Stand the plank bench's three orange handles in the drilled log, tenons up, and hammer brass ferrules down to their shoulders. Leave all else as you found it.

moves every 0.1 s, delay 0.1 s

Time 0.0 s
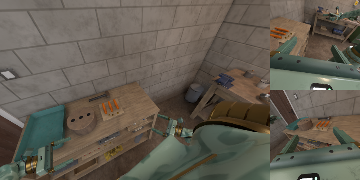C543 R530654338413511548548505587110e583608252 L411648295582523552553500415110e409608215 E464543

hold
R498497502 L499495500
R495492504500499499500 L498489500
R489483509499497497500 L495478499499500501500
R483475515498495495500 L491465499499500502500
R478468520498494494500 L489456500499500502500
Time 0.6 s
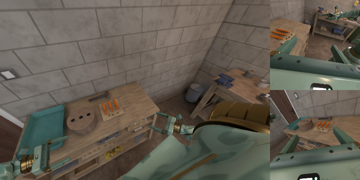C543 R526647342411515544545504589110e587606255 L409639295582525552553500415110e407608211 E464543

R476465521498494494500 L488453500499500501500
R476464522498493494500 L488452500499500501500e484491491
R475464522498493494500 L488451500499500502500e483489494
R476464522498494494500 L487451500e481486496
R476463522498494494500 L487452499500500501500e480483497
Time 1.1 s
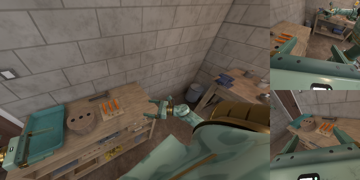C543 R511626355409528531533503594110e597599275 L402610295581529551554500416110e397602206 E464543

R476463521498493494500 L488451499499500502500e480481499
R476464521497493494500e503479551 L488452500499500502500e480480501
R477464522497494494500 L488453500499500501500e480479502
R477463523498494494500 L488454500499499501500e481478503
R476463523498493494500 L490462499e485481503
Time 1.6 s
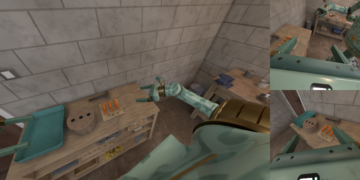C543 R499609366410538519522504597110e598587303 L396587295579533551554500416110e386591206 E464543

R477464523498493494500 L493474499500500501500e490487503
R478464523498494493500 L497486500
R478463523498494493500
R479464522498494494500 L500499499
R479465521499494495500
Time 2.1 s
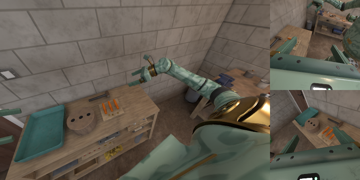C543 R486589378413550506510506599110e586576326 L394580294579534551554500416110e384587207 E464543

R483471517499495496500
R489480511499497497500 L500500500
R494489506
R498495502
hold
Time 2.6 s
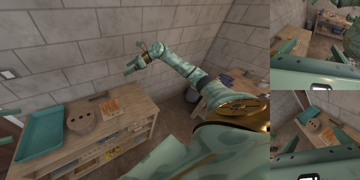C543 R480580383416554500505507600110e577571334 L394580294579534551554500416110e384587207 E464543

hold
R500499500
B501502499
B504507497
B507513494
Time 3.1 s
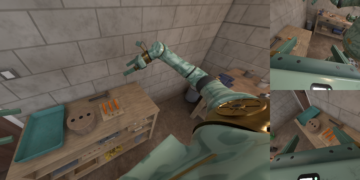C543 R480580383416554500505507600110e576571334 L394580294579534551554501416110e383587207 E464543

B511520491
B515526488
B519532486
B522537484
B524541482
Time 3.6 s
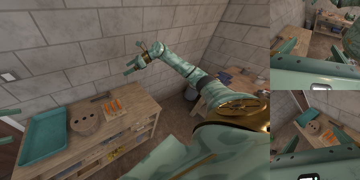C543 R480580383416554500505507600110e576571334 L394580294579534551554500416110e383587207 E464543

B526544480
B527547479
B528549478
B530550477
B530549478
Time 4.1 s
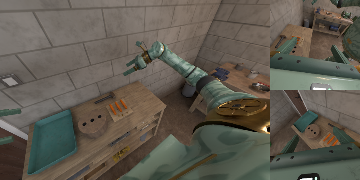C543 R480580384416554501505507600110e577571335 L394580294579533551554500416110e384587207 E464543

B529549478
B527547479
B526545480
B524541482
B522537483
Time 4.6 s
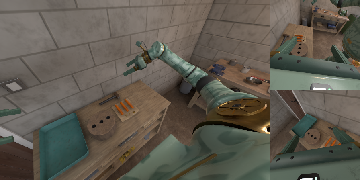C543 R480580384416554501505507600110e577571335 L394580294579533551554500416110e384587207 E464543

B519532486
B515526489
B511520491
B508514493
B504507497
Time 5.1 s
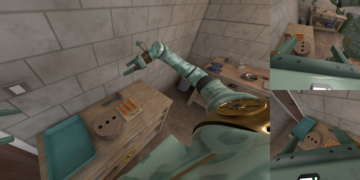C543 R480580384416554501505507600110e577571335 L394580294579533551554500416110e384587207 E464543

hold
hold
hold
hold
hold
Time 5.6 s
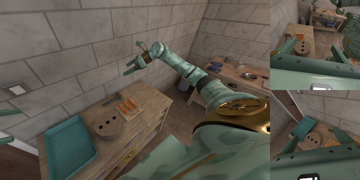C543 R480580383416554500505507600110e576571335 L394580294579534551554500416110e383587207 E464543

hold
hold
hold
hold
R500502499 L500502499e498499498
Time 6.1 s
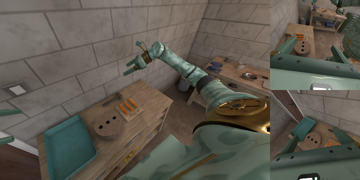C543 R480580383416554500505507600110e576571334 L394580294579534551554500416110e383587207 E464543

R500505500e501503500 L500505500e494499494
R500508500e502505501 L500508500e492500493
R500512500e502509501 L500511499e493504493
R500515499e502513501 L500515499e494508494
R501518499e502516501 L500519500e494512495
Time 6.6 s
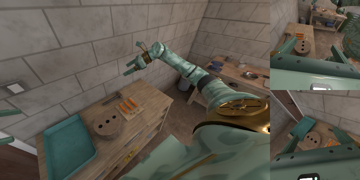C543 R480581383416554500505507600110e578569334 L394580294579534551554500416110e381582203 E464543

R500521500e502519501 L500522500e495515495
R500524500e501520501 L500523500e495516495
R500527500e502521500 L501526500e496518496
R501526500e502521500 L500525499e497518496
R501521500e501520501 L500522499e497517497
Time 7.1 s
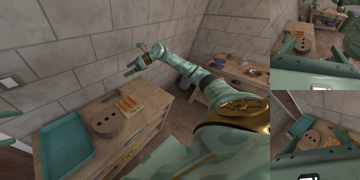C543 R481582382416554500505507600110e579569334 L395582293579534551554500416110e379581200 E464543

R500519499e501519501 L500520499e497517498
R500520499e501519501 L500520500e497518499
R500519500e501518501 L500518500e497518499
R500520500e501519501 L500519500e497517499
R500519500e501519501 L500520500e497517498
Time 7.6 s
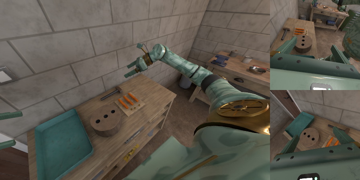C543 R482582381416554500505507600110e581568333 L396582292579534551554500416110e378578198 E464543

R500519499e501519502 L501520499e497518498
R500520500e501519502 L501521499e497519498
R500521500e501519501 L500520500e497519499
R501520500e501519501 L500519500e497518499
R501520499499500500500e501519501 L500520500e497518499
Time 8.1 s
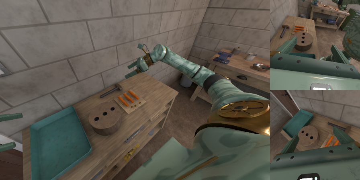C543 R483582380416554501505507600110e583568332 L397582290579534551554500416110e378578195 E464543

R500519499e501518502 L500520499e497518499
R500519499e501518502 L500520499e497518499
R500519500e501518502 L500519500e497518499
R500520500e501518502 L500519500e496518500
R500520500e501519502 L500519500e496519499
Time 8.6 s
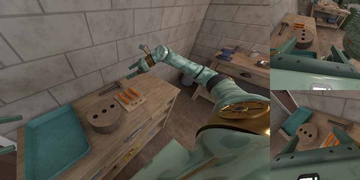C543 R485582378416554500505508600110e585567331 L398582288579534551554500416110e378577193 E464543

R500521500e502520502 L500521500e496519499
R500521499e502520502 L500521500e496519499
R500522499e502520502 L501521499499500499500e496520499
R500522500e502520502 L501522499e497521499
R500520500e501519502 L500521500500500500500e496520499
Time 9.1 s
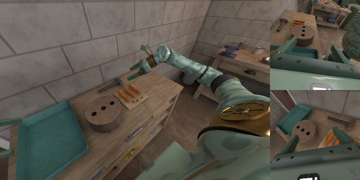C543 R487582375416554500505508600110e588566329 L401582285579534551554499416110e378576189 E464543

R500521500e502519502 L500522500e496519499
R501522499e502519502 L500521499e496519499
R500521499e502518502 L500520499e496519499
R500519499e502517502 L500519500e496518499
R500519500e502517502 L501519500e496518499
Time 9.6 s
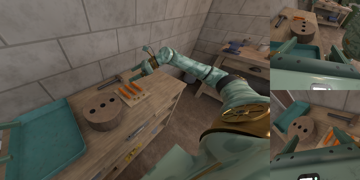C543 R489582371416554500505508600110e592564326 L403582282579534551554500416110e379575185 E464543

R500519500e502517502 L500520500e496518499
R500519500e502517502 L500519499e496518499
R500519499e502516502 L500519499e496517498
R501519499e502515502 L501519499e495517499
R501519499e503515502 L501519500e495517499
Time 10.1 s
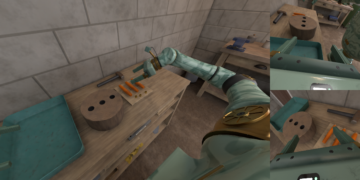C543 R492582367416554500505508600110e596562324 L406581278579534551554500416110e379573180 E464543

R500518499e502514503 L500518500e495517499
R500516499e502513503 L500516499e495516498
R500511499e502510502 L500512499e495512498
R500508499e502506501 L501508499e496507499
R501505499e501502501 L501505499
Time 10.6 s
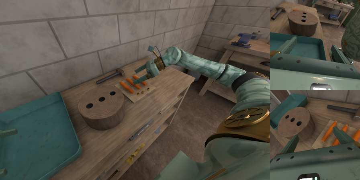C543 R495579363416554501505508600110e600557321 L409579274579534551554500416110e379570175 E464543

R501501499e500502500 L501501499
Re500501500
hold
hold
hold
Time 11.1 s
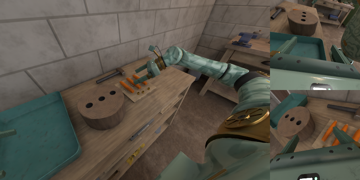C543 R495579363416554500505508600110e601557320 L409578274579534551554500416110e379569175 E464543

R500502505500501498500 L502502503500499502500
R499505513500504496500 L505503507500499503500
R497509522499507493500 L508505512499498504500
R496512529497510490500 L510506515499497505500
R494513531496512488500 L509505513499497505500
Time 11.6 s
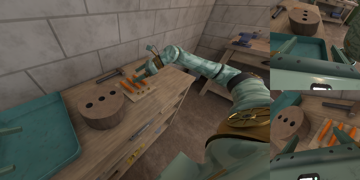C543 R494582371422562507515509598110e594561325 L412580278575539553557502418110e379571178 E464543

R493513530496513487460 L506504509499497504500
R492513525495513486460
R491513521495513486460 L501500500
R490513517495513487474
R489512513494512487500
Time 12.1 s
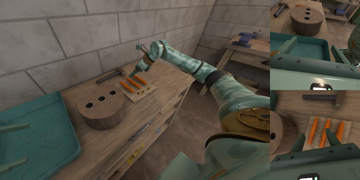C543 R489589384442580516540511591048e578563334 L414581281573542554559504419110e379571179 E464543

R488511509494512487500
R487511507495513487500
R486512505496513487500
R484512503496513488500
R482512501497513488500
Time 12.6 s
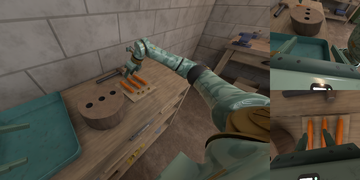C543 R481596388467593517562508578048e560560340 L414581281573542555559504419110e379571179 E464543

R481512500499512489500
R484509500500509492500
R490506500500506496500
R495503500501503498500e492495501
R499501500
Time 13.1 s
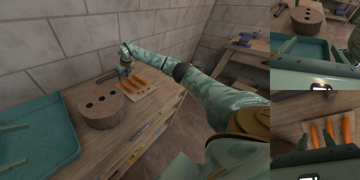C543 R474601388482596520574500568048e547558341 L414581281573542554559503419110e379571179 E464543

hold
hold
R499504499499500501500
R497509499
R494515499
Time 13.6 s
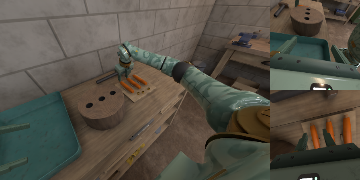C543 R473603388481596520574500568048e547559341 L414581281573542554559503419110e379571179 E464543

R493520500
R495521501500501500500
R496517502
R497512502
R499507501
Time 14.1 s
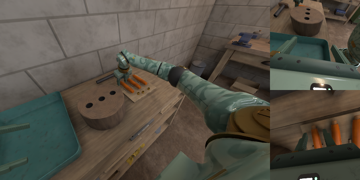C543 R470612389481596520574500567048e543563340 L414581281573542554559503419110e379571179 E464543

R500503500
R500501500
hold
R500499499500500500470
hold
hold
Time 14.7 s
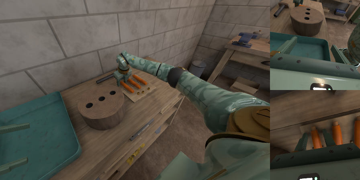C543 R470613389481596520574500567024e543564340 L414581281573542554559503419110e379571179 E464543

hold
hold
R501496500
R501492499
R502487498
R502483497
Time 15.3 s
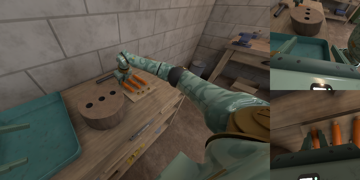C543 R471609388481596520574500567022e544562340 L414581281573542554559503419110e379571179 E464543

R502484498
R501490498
R501495499
hold
hold
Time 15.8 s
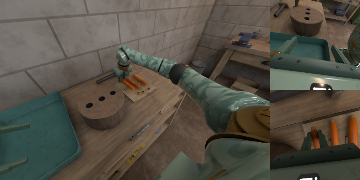C543 R471606388481596520574500567022e545560341 L414582281573542554559503419110e379571179 E464543

hold
R497495499500499502500
R493490499501497505500
R487482499502495510500
R482475498503494514500
R480471497503493516500
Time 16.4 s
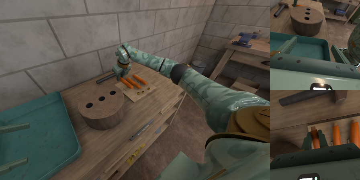C543 R466599387467592521569508572022e547560341 L414581281573542554559503419110e379571179 E464543

R479469497504493516500
R479469496504493517500
R479470495504493517500e503510497
R480471494503493517500
R480471493503493518500
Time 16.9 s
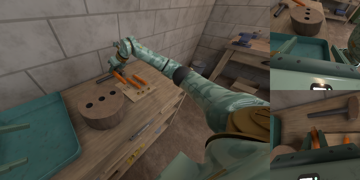C543 R455583385438576520554522581022e549564340 L414582281573542554559503419110e379571179 E464543

R482471492504493518500
R483472491504493517500
R483473490504494517500
R484474489504494518500
R486475488504494518500
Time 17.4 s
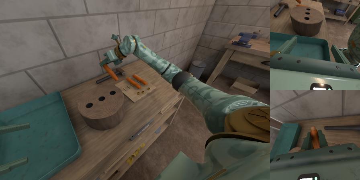C543 R445568381415551516535531588022e549570338 L414582281573542554559503419110e379571180 E464543

R486475486504495518500
R487476485504495518500
R488477483504495518500
R490479481504496518500
R491480478504496518500
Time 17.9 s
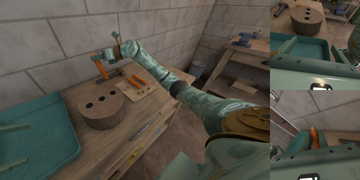C543 R438555371402516510515533593022e547580333 L414582281573542554559503419110e379571179 E464543

R493482475505497518500
R494484472505498518500e491529480
R496486468506498518500
R499489463507499518500
R502493457507501516500
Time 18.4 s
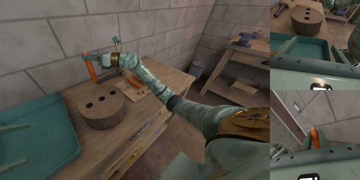C543 R437548357401486507503527596022e544595322 L414582281573542554559503419110e379571179 E464543

R504497452508503514500
R505502449510505509500
R507506448510507505500
R507509449510508501500
R506509455510508498500
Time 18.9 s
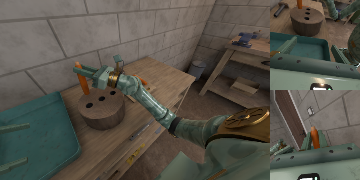C543 R440551328406470516514509599022e545611301 L414582281573542554559503419110e379571180 E464543

R505507467508506497500
R503504480505504497500
R501503491
R500501497
hold
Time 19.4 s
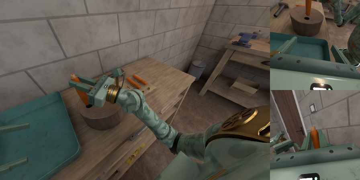C543 R442553321406473519519502598022e544616290 L414582281573542554559503419110e379571180 E464543

hold
R501502501
R501506502
R500512503500500499500
R498517503500500498500
R497520502500500496500
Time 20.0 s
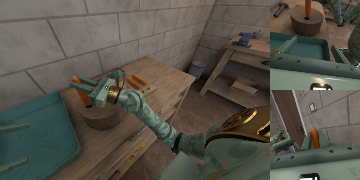C543 R441557322405474519519502598022e547616290 L414582281573542554559503419110e379571179 E464543

R497522501499500495500
R497521500499500495500
R498517500
R499512500500500498500
R500507500
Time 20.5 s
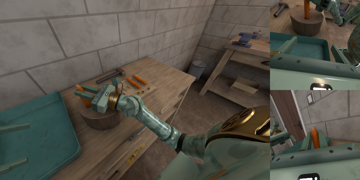C543 R440567323404480519519501598022e550616289 L414582281573542555559503419110e379571180 E464543

hold
hold
R501500499499500500509
hold
R500500500500500500514
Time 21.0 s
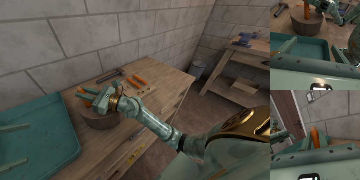C543 R440568323404481519519502598023e551616289 L414582281573542555559503419110e379571180 E464543

R500500500
R502499499500500500508
R508496498
R514493498
R521491503499500499500
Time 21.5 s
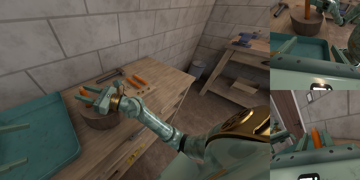C543 R443567322404481519519501598044e553616288 L414582281573542554559503419110e379571180 E464543

R526492510497500497500
R527495523495499493500
R525499535493499491500
R523502543492500489500
R522503546492500487500
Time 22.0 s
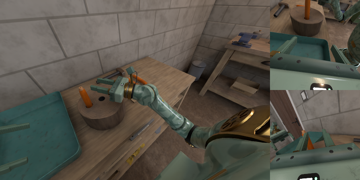C543 R456566337402496519519509598044e565609301 L414582281573542555559503419110e379571179 E464543

R519504546491500485500
R518505546491501484500
R515505542492502484500
R512506539492502484504
R509507536492503484500
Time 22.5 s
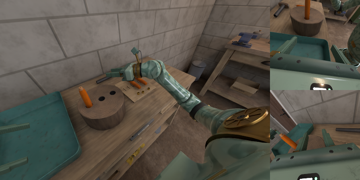C543 R464568360405526518524519595049e571592320 L414582281573542555559503419110e379571179 E464543

R508508533493504484500
R507509531493504483500
R506510528494504483500
R505511525495505483500
R505512523495506484500
